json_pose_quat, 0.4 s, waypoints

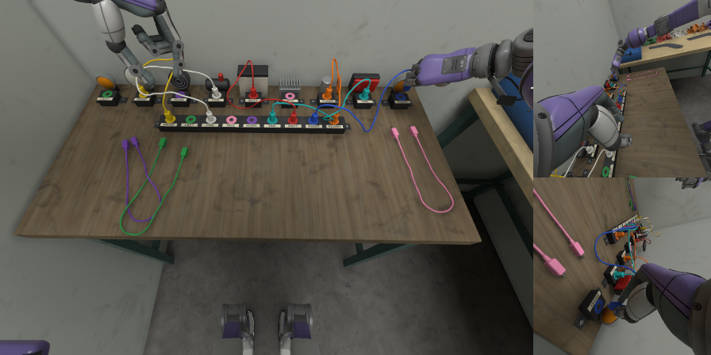R 658 -389 80, 65 -2 -76, 1 100 -1, 1, tips 16 35 124, 16 58 126, 7 45 63, -10 43 55. L 451 158 263, -23 -11 -97, -42 91 0, 15, tips 15 -26 124, 15 -68 125, 6 -43 74, -10 -40 66. Base. Head 0 62. Camera 154 0 483, 47 0 -88, 0 -100 0
{"right": {"position": [0.658, -0.389, 0.080], "rotation": [0.344, 0.001, 0.939, -0.008], "gripper": 0.001, "thumb": [0.016, 0.035, 0.124], "index": [0.016, 0.058, 0.126], "middle": [0.007, 0.045, 0.063], "ring": [-0.010, 0.043, 0.055]}, "left": {"position": [0.451, 0.158, 0.263], "rotation": [0.126, 0.212, -0.969, 0.027], "gripper": 0.015, "thumb": [0.015, -0.026, 0.124], "index": [0.015, -0.068, 0.125], "middle": [0.006, -0.043, 0.074], "ring": [-0.010, -0.040, 0.066]}, "base": [0.000, 0.000, 0.000], "head": [0.001, 1.080]}

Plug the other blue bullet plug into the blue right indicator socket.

{"right": {"position": [0.658, -0.389, 0.075], "rotation": [0.346, 0.004, 0.938, -0.007], "gripper": 0.000, "thumb": [0.018, 0.056, 0.116], "index": [0.019, 0.039, 0.118]}, "left": {"position": [0.451, 0.159, 0.263], "middle": [0.006, -0.044, 0.074], "ring": [-0.010, -0.041, 0.066]}}
